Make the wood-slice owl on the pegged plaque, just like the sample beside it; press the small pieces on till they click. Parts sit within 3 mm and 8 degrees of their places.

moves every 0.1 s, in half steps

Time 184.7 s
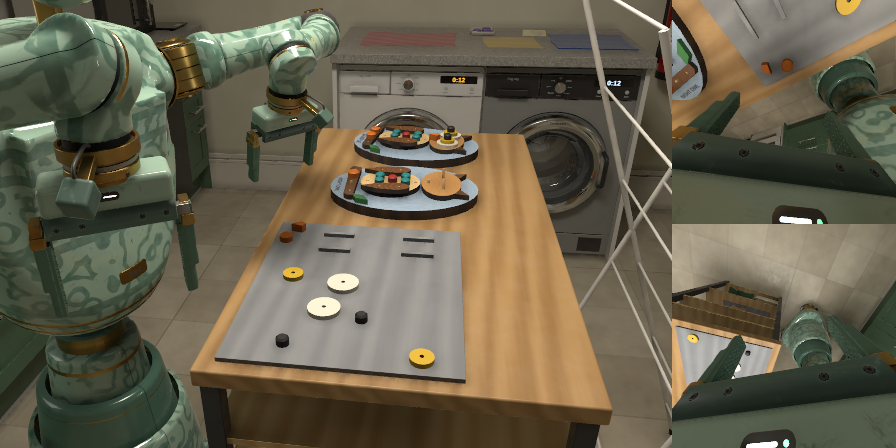C527 R451583375500600500406500465110e382540361 L474608520486598517422500437110e490557582

hold
hold
hold
L500524500500500500480
L500550500500500500460
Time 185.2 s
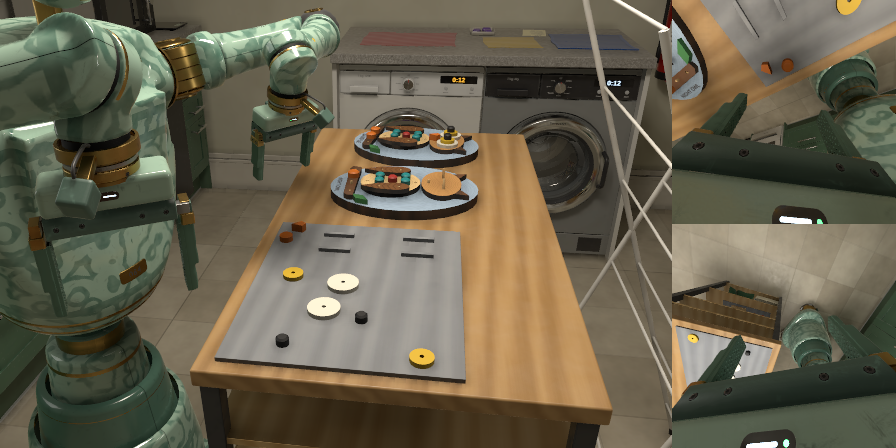C527 R451583375500600500406500465110e382540361 L474608520486597518422500437093e490557581

L498572500500500500469
L498580500498502500470
L498580500
L500572500
L500558500500500500500
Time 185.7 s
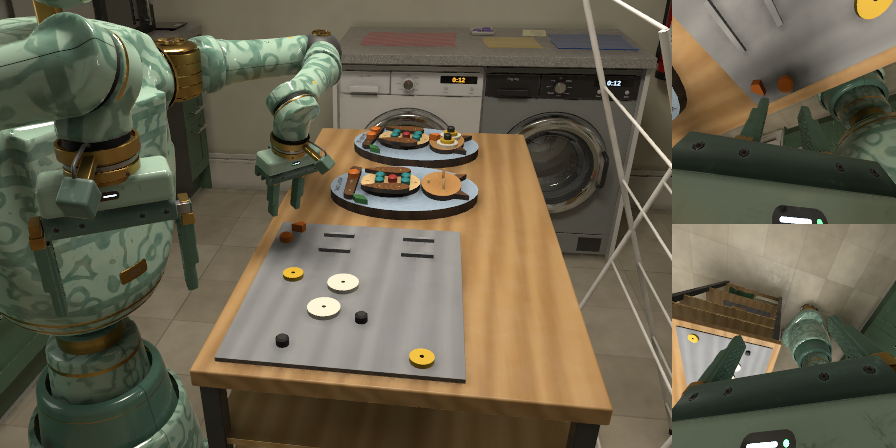C527 R451583375500600500406500465110e381540361 L474630520486597518422500438040e491568581

L500542500
L500522500
hold
L498500500
hold
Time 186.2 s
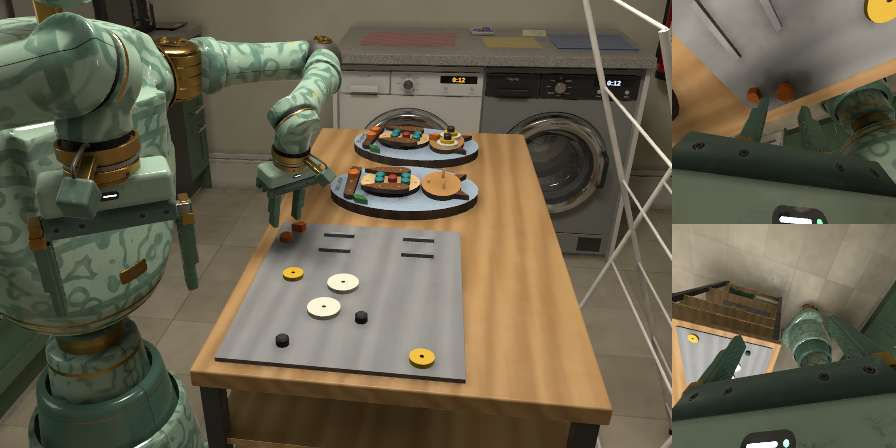C527 R451583375500600500406500465110e382540361 L474634520486597518422500438040e491571581

L498496500500500500515
L500476500
L500452502500500500538
L500430502
L498418500500500500520
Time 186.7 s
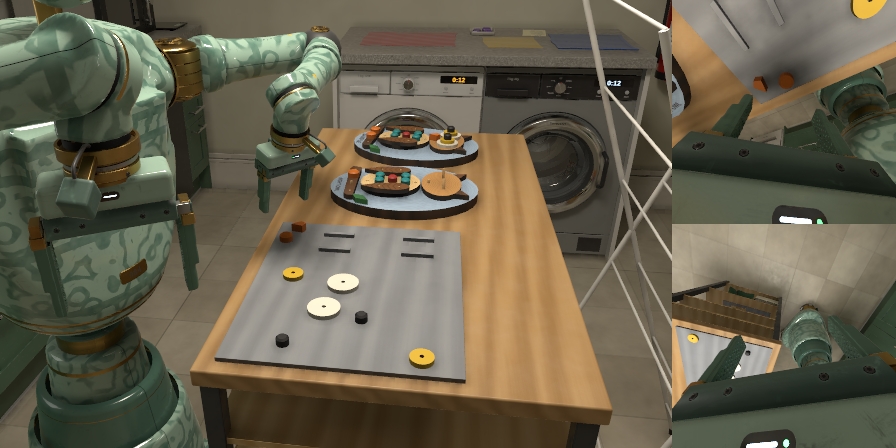C527 R451583375500600500406500465110e382540361 L474623520486597517422500438093e491566581

L498418500
L498424500500500500510
L500438500
L500456502
L498476502
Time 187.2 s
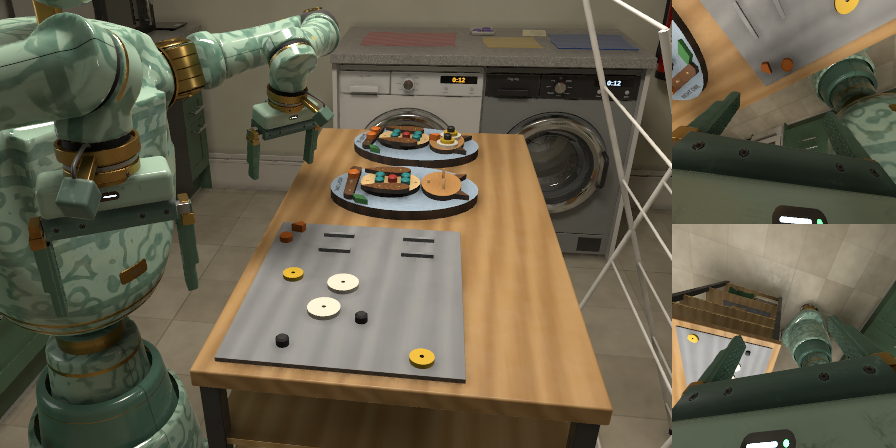C527 R451583375500600500406500465110e382540361 L474608520486598517422500438110e490557582

hold
hold
L500500500
L500504500500500500481
L500524500500504500500
L500548500500508500460
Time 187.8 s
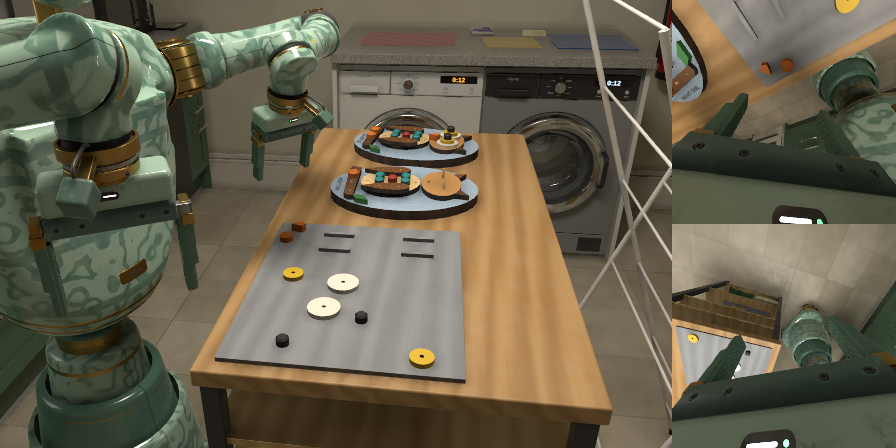C527 R451583375500600500406500465110e382540361 L474610520486597518421500439077e490557582

L500568500500512500471
L500580500500514500472
L498580500500512500500
L498572500500510500500
L500558500
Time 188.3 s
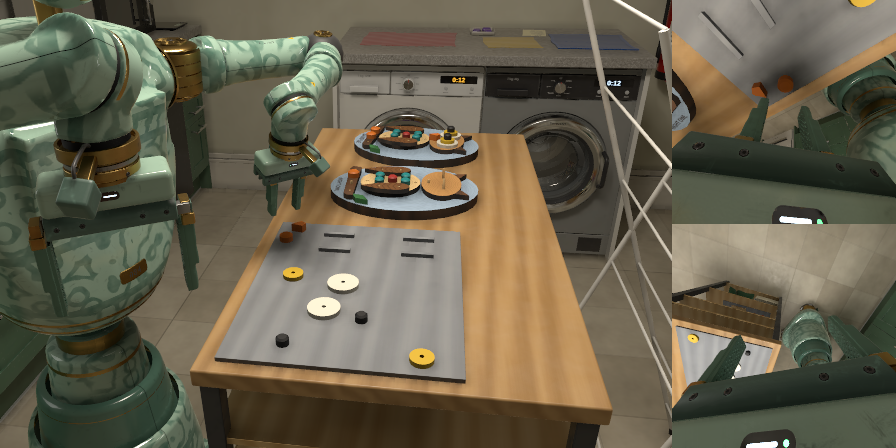C527 R451583375500600500406500465110e382540361 L474630520488597520415500448040e492568580

L500542500498502498500
L498522500
hold
L500500500500500500500
hold
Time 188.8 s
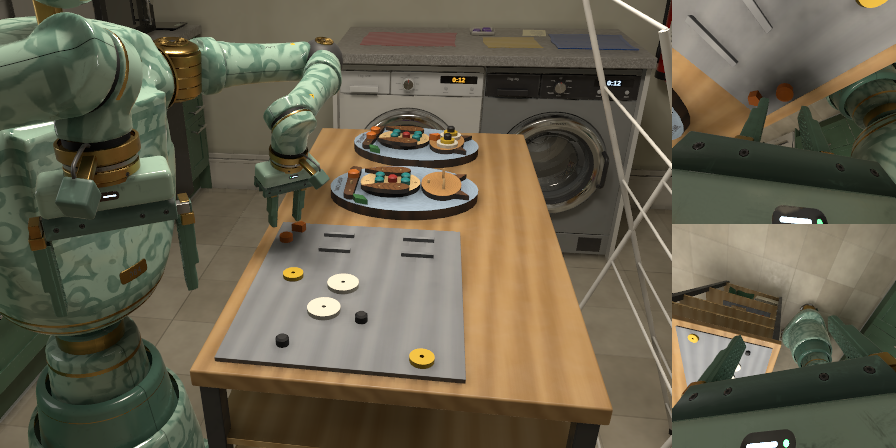C527 R451583375500600500406500465110e382540361 L474634520488597519415500448040e491571580

L500494500500500500515
L498474502
L498452502500500500535
L500432500
L500420500500500500520
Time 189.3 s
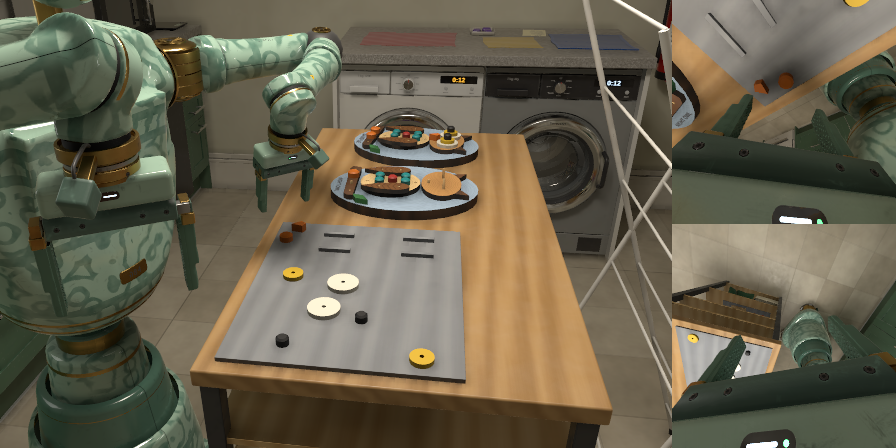C527 R451583375500600500406500465110e382540361 L474625520488597519415500448079e491566580

L498418500
L498422502500500500510
L500438500
L500456500
L498476500
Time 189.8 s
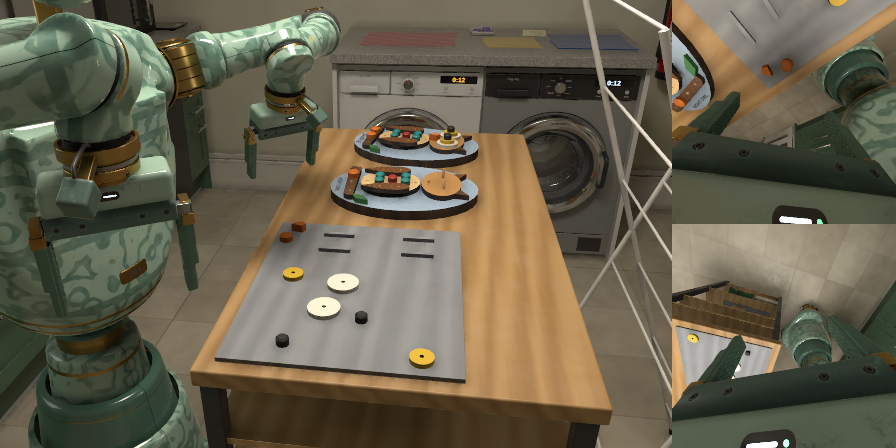C527 R451583375500600500406500465110e382540361 L474607520489598519415500448110e490556581

hold
hold
hold
L500524502502500500481e504522498
L500550502500500500460
L500572500500500500466
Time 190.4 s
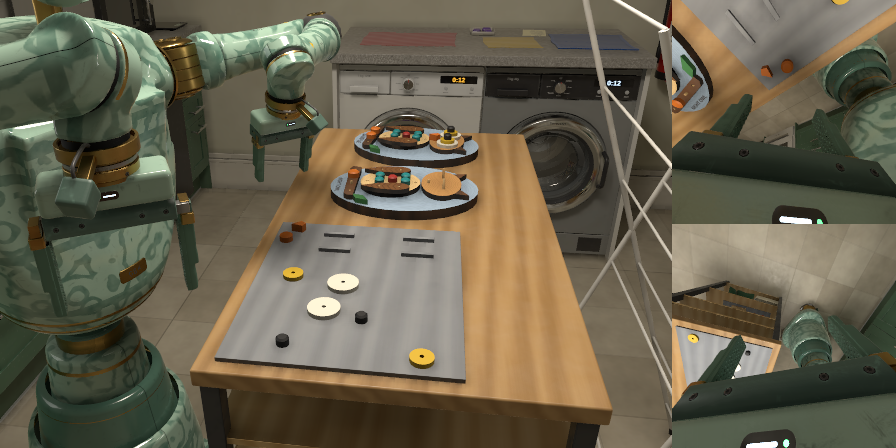C527 R451583375500600500406501465110e381540361 L474612520488597519415500448070e491560580

L500580500500500500471
L498580500
L498572500
L498558500
L500542500
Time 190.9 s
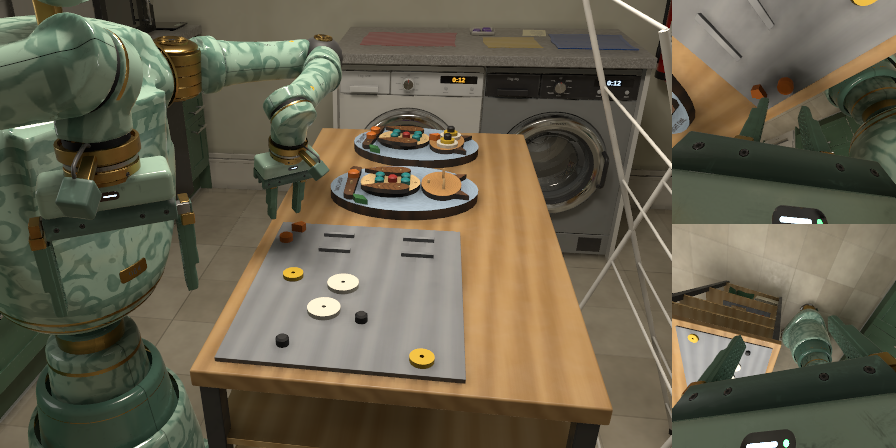C527 R451583375500600500406500465110e381540361 L474631520488597520414500448041e491571580

L500522500
hold
hold
hold
L500518500
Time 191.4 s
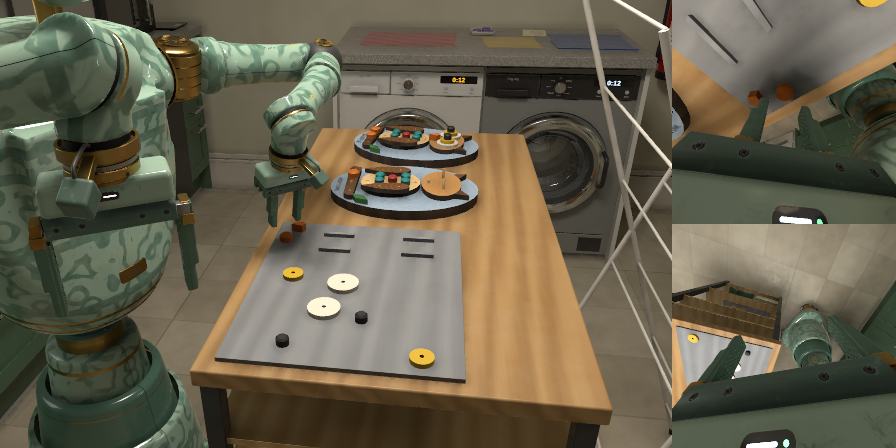C527 R451583375500600500406500465110e381540361 L474635520488597519414500448041e491572580

L502536500
L502538500
L500528500
L498518500
L498510500500500500460
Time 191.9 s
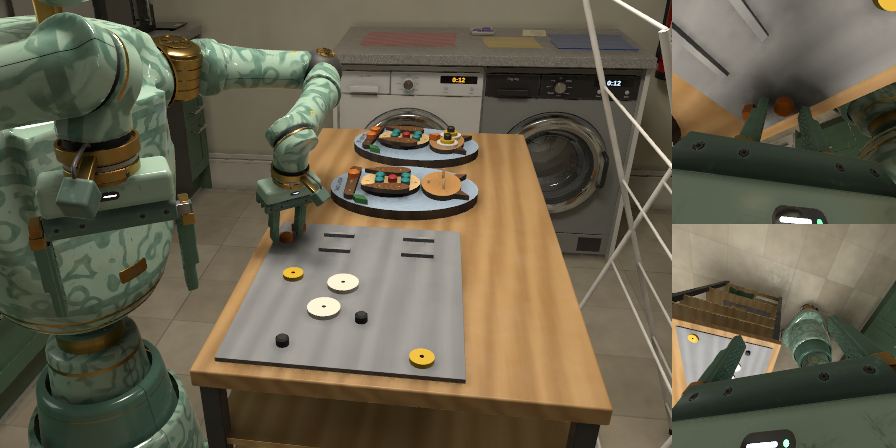C527 R451583375500600500406500465110e381540361 L474643520488597520414500448041e491576579

hold
hold
hold
L500494502
L500468502
L502438504
